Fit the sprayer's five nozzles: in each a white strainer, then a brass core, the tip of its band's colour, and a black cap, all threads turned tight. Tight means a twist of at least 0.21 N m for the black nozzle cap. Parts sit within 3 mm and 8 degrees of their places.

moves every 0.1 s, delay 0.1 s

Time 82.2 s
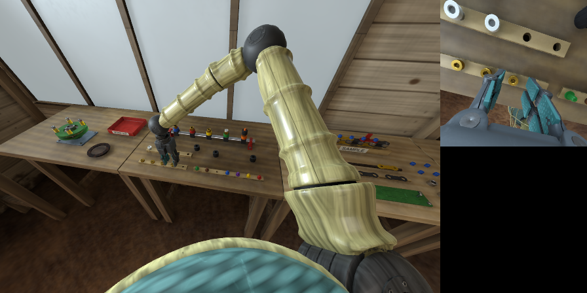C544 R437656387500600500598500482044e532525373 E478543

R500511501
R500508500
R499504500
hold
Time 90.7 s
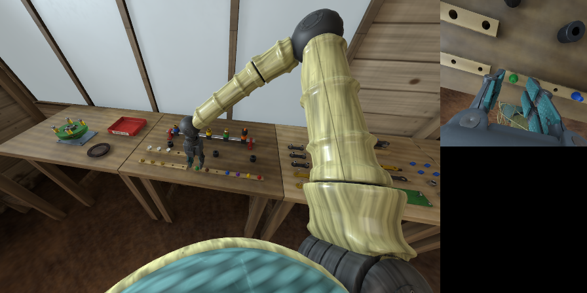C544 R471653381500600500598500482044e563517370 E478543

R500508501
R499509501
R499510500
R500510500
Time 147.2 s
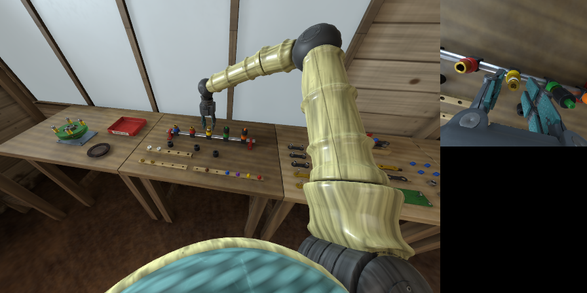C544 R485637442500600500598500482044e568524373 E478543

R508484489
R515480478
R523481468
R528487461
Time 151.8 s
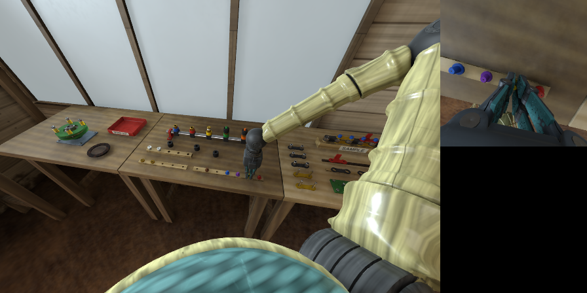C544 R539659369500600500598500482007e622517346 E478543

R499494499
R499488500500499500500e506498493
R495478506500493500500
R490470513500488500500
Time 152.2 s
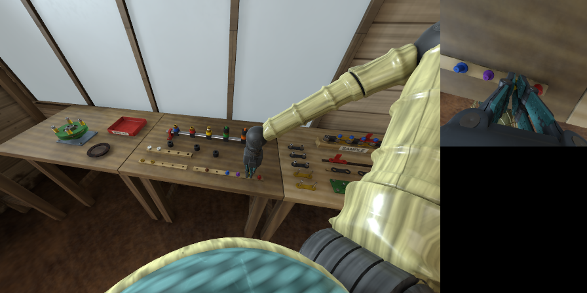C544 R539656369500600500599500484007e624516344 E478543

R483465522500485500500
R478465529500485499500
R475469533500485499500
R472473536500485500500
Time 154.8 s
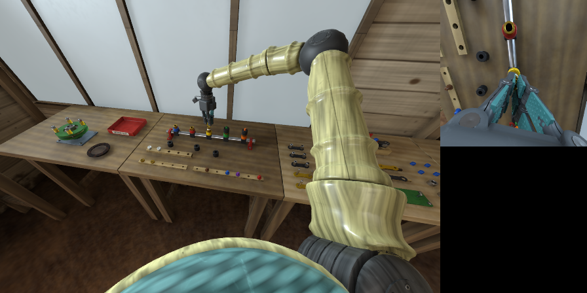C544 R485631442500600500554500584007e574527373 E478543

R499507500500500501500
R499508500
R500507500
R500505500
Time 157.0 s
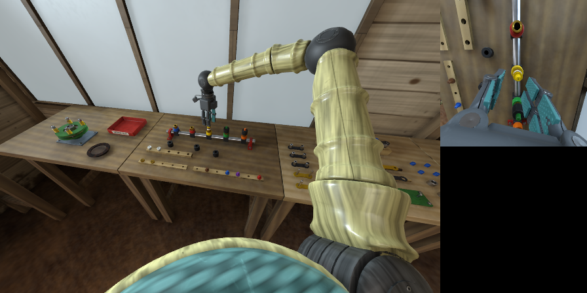C544 R487627438500600500545500589044e578525371 E478543

R512512463500483500500
R511518464499484500500
R510524466499484500500
R509527469500484500500
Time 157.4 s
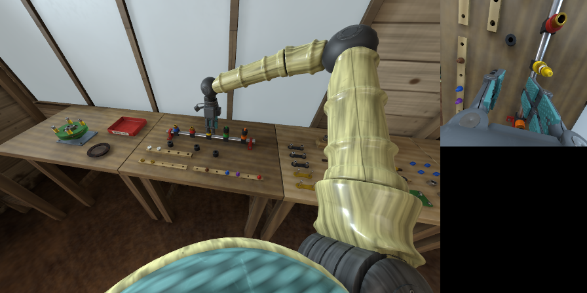C544 R491631422500600500521500598044e588525368 E478543

R508529473500484500500
R506529479500484500500
R504527485499484500500
R503522490499484499500
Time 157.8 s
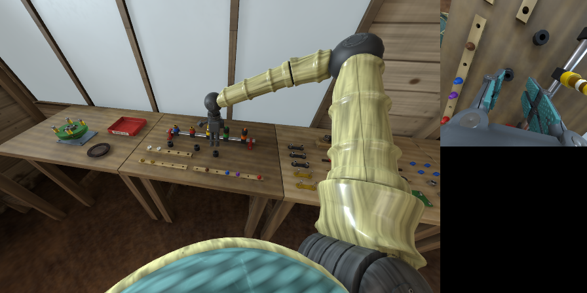C544 R495643411499600501496499600044e594529368 E478543

R502516494500484500500
R500511497500484500500
R500505499500488500500
R500502499500493500500
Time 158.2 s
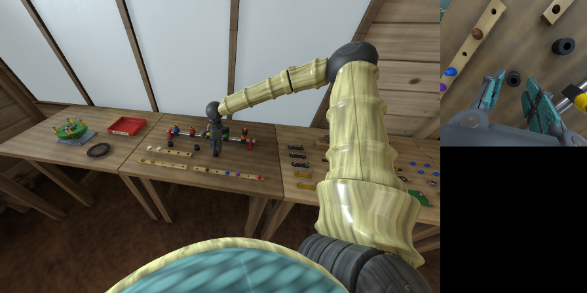C544 R496651408500600500472500596044e594534370 E478543

R500501499
hold
hold
hold
hold
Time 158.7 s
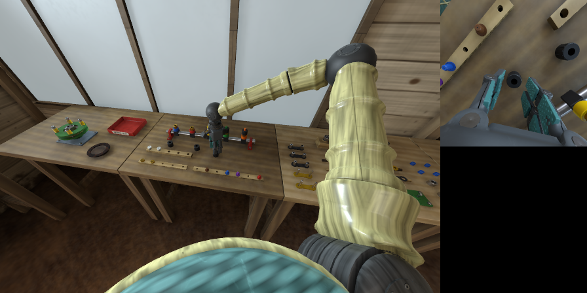C544 R496652407500600500466500594044e595534370 E478543

R499503500
R499507501
R500511501
R500513500
R500513500
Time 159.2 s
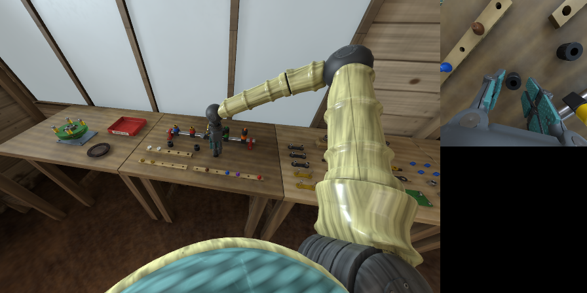C544 R496655408500600500466500594044e594536371 E478543

R499513500
R499509500
R500505499
R500501499
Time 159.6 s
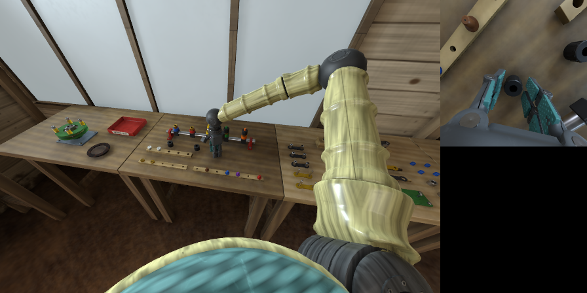C544 R496660408500600500466500594044e592538372 E478543

hold
R499499500500500500478
hold
hold
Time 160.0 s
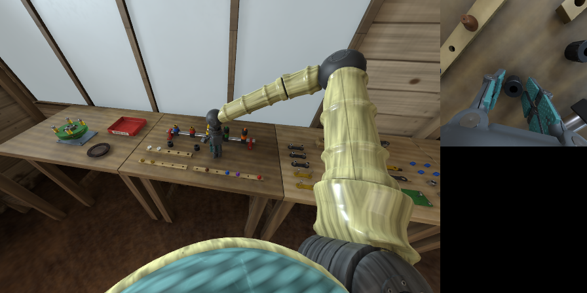C544 R496661408500600500466500594042e592538372 E478543

hold
hold
hold
R500493499
R500485500500499500500
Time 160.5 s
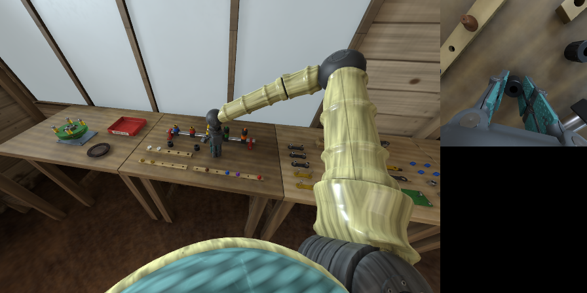C544 R496661408500600500466500594030e592538372 E478543

R499473503500492500500
R497465507500485500500
R495458514500481500500
R493454520500481499500
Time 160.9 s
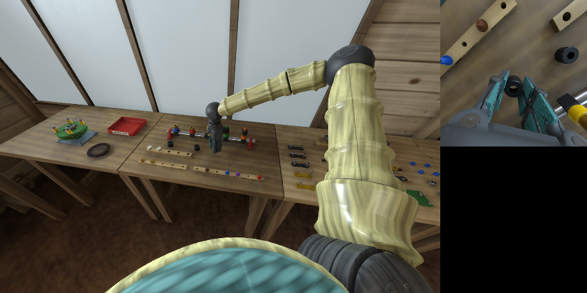C544 R496650409500600500455500589030e595534370 E478543

R491456527500481499500
R488460533500481500500
R487467539500481500500
R486474543501481500500
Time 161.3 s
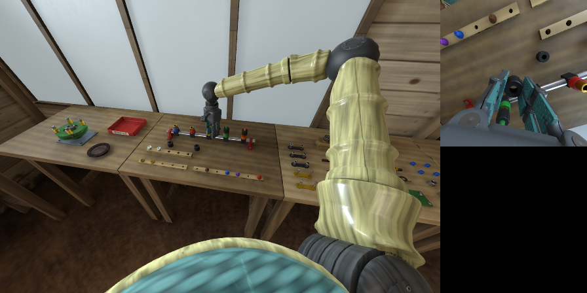C544 R492631421500600499431500573030e593531369 E478543

R486485540501481500500
R489495534501481500500
R492502523501481500500
R495505514501482500500
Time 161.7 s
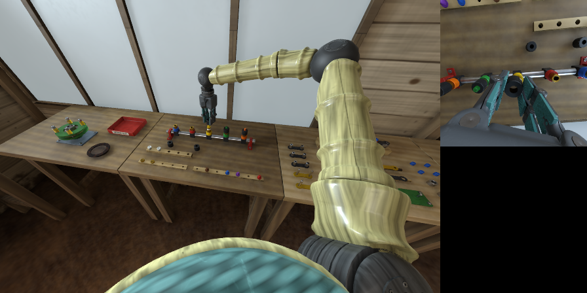C544 R487624438500600499413500550030e583533373 E478543

R498505506501487500500
R499503502501493500500
R499501500501497500500
hold
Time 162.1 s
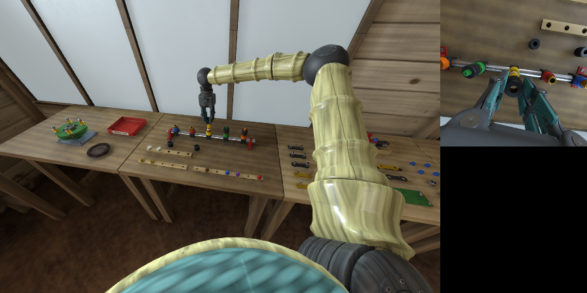C544 R485626442500600500405500532030e581536375 E478543

R500500500
R500500500
hold
hold
R500505499
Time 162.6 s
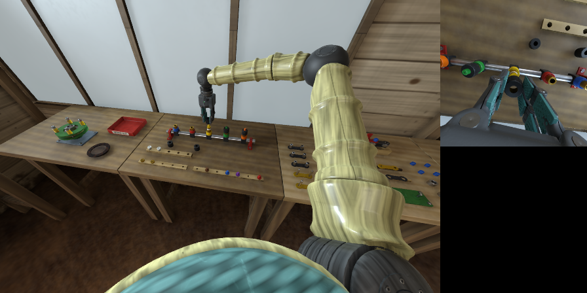C544 R485626442500600500405500531030e581536375 E478543

R500511499
R500515499
R499515500
R499515500
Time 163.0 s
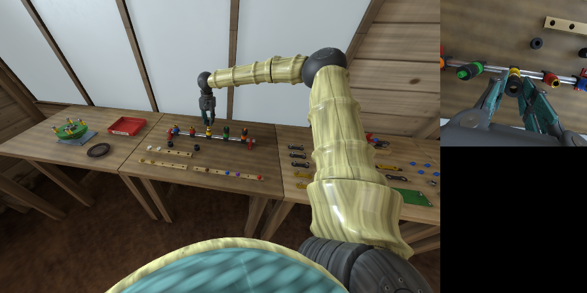C544 R485631442500600500405500531030e580538375 E478543

R499514499
R500512499
R500509500
R500506500
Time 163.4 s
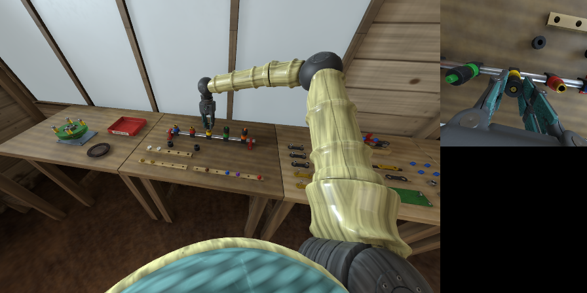C544 R485637442500600500405500531030e580541376 E478543

R500504500
hold
hold
hold
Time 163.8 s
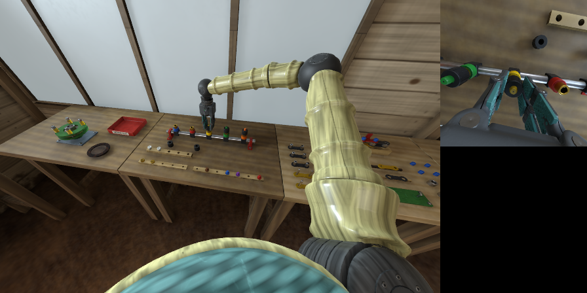C544 R485639442500600500405500531030e579542377 E478543

R500499499500509500504
R500500499500521500500e496490498
R500500499500535500500e491483497
R500500499499547500500
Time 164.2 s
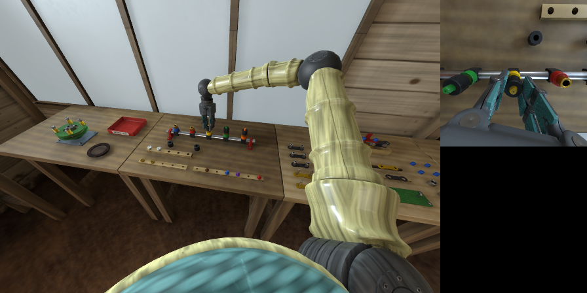C544 R485639442500600500414500551030e578540377 E478543

R500500499499552500500
R500500499500553500500
R500500499499553500500e490485496
R500500499499553500500
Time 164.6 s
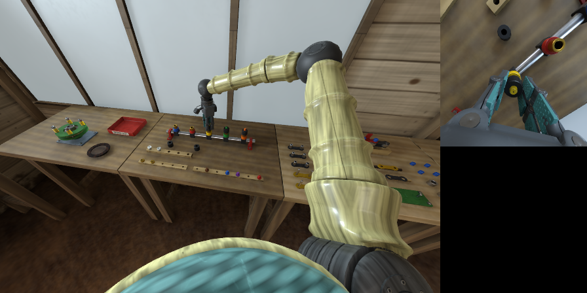C544 R485639442500600500474500597030e575534375 E478543

R500500499499553500500
R500500499499553500500
R500500499499553500500
R500501499499554500500e485483495
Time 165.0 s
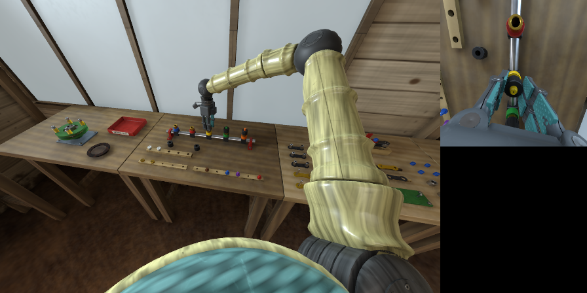C544 R485638442500600501551500586030e570527374 E478543

R500501499499555500500
R500501499499555500500
R500501499499555500500
R500501499499556500500e479483493
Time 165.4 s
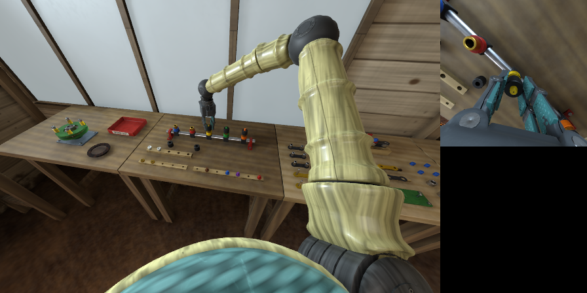C544 R485639442500600501598500520030e563520372 E478543

R500501499499556500500
R500501498499555500500
R500501498499555500500e473484491
R500502498499555500500
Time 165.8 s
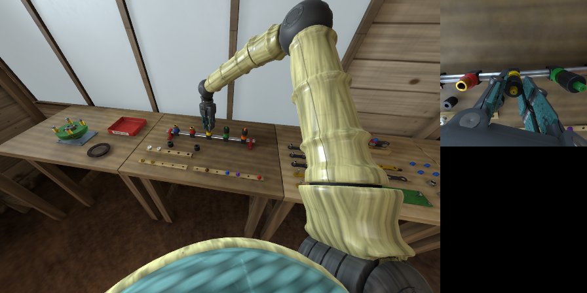C544 R485639442500600500580501440030e554513368 E478543

R500502498499555499500
R500502498499555499500
R500502498499548499500
R500502499499537499514e492499499
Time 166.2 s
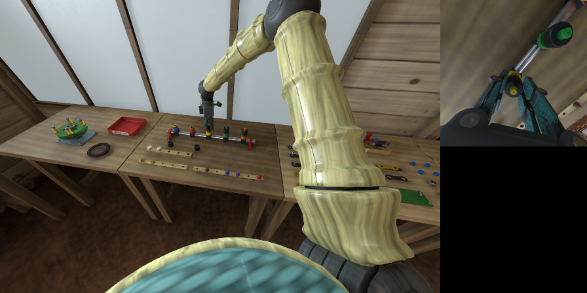C544 R485638442499600501511501401030e542506364 E478543

R500502498499517500500e514507507
R500501499499494500500e529514511
R501500500499472500500e538521514
R499499500500457500500
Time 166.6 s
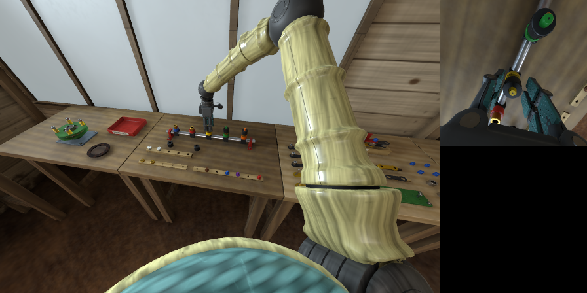C544 R485639442500600500499500400044e545508365 E478543

R499499500501449500500
R499499500501446500500
R500499500500445500500
R500500500500445500500
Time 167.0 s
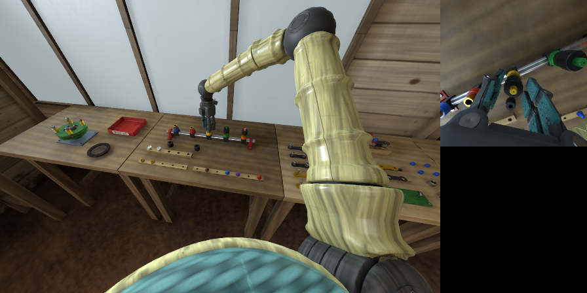C544 R485639442500600500569500428044e558516370 E478543

R500500500500447501500
R499500499500451501500e511510504
R500499499500453500500
R499499499501450500500
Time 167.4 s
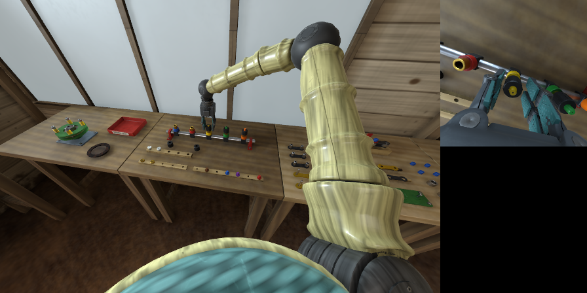C544 R485639442500600500600500497044e566524372 E478543

R500500500501447500500
R500500500500446500500
R500500500500447500500
R499499500500448500500e510512502
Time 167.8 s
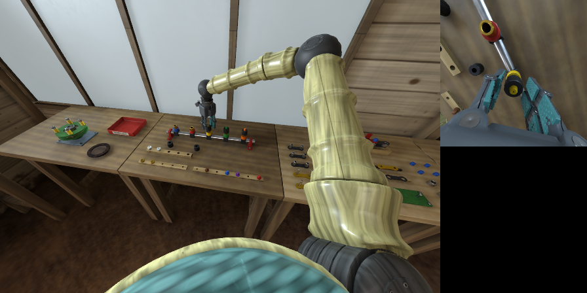C544 R485639442500600500572500570044e571530374 E478543

R499499499500448500500
R500500499500447500500
R500500500500447500500
R500500500500448500500
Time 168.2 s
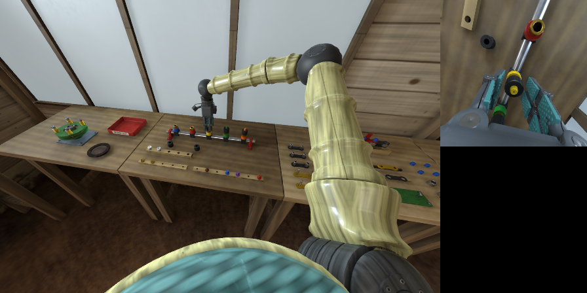C544 R485639442500600500500500600044e576535376 E478543

R499499500501448501500
R499500499500447500500
R500500500500447500500
R500500500500448500500
